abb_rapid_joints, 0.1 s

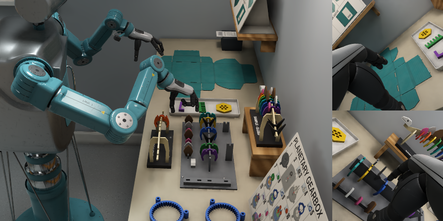R joints 67 15 -61 96 19 -98 66, 580 -63 133, 9 -2 -100, 98 -16 9, 52, tips 15 1 124, 15 92 126, 6 43 74. L joints 24 39 3 137 33 -96 26, 471 307 187, 20 0 -98, -98 0 -20, 96, tips 15 12 123, 21 -106 124, 4 -106 125. Torso joints 277. Base. Camera 360 -1424 1013, 9 84 -54, 99 -11 0
T_ROB_R: MoveAbsJ [67.2,14.8,-60.6,96.4,18.6,-97.6,66.5], vmax, fine, tool0;
T_ROB_R: g_MoveTo 51.5;
T_ROB_R: Set_thumb [14.8,1.4,124.4];
T_ROB_R: Set_index [14.7,92.5,125.5];
T_ROB_R: Set_middle [6.2,43.4,73.9];
T_ROB_L: MoveAbsJ [24.0,38.6,2.5,136.6,33.3,-96.3,25.6], vmax, fine, tool0;
T_ROB_L: g_MoveTo 96.0;
T_ROB_L: Set_thumb [15.2,12.0,123.1];
T_ROB_L: Set_index [21.2,-105.6,124.2];
T_ROB_L: Set_middle [4.1,-106.2,125.3];
Set_torso [277.5];
Set_base [0.0,0.0,0.0];

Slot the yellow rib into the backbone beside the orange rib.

T_ROB_R: MoveAbsJ [69.1,9.4,-60.7,80.4,17.6,-87.5,63.4], vmax, fine, tool0;
T_ROB_R: g_MoveTo 51.9;
T_ROB_R: Set_thumb [14.9,1.7,124.3];
T_ROB_R: Set_index [14.7,92.7,125.5];
T_ROB_R: Set_middle [6.2,43.7,73.5];
